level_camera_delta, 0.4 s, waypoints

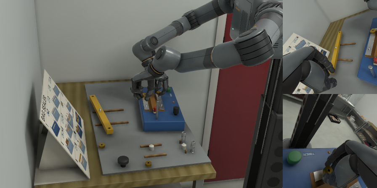R 111 741 1563, 1 100 0, 77 0 -64, 16, tips 16 29 123, 25 62 124, 6 62 124, -14 43 56. L 29 632 1282, 1 100 0, 84 -1 -55, 12, tips 16 -33 124, 25 -61 125, 6 -61 124, -13 -40 67. Base. Camera 840, 1 44 90, 100 -3 0

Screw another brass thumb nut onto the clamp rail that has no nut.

R500506500500500500485t501512497i499494498m500494498r500500500 L500500500500500500501t500500500i500500500m500500500r500500499 B500500500
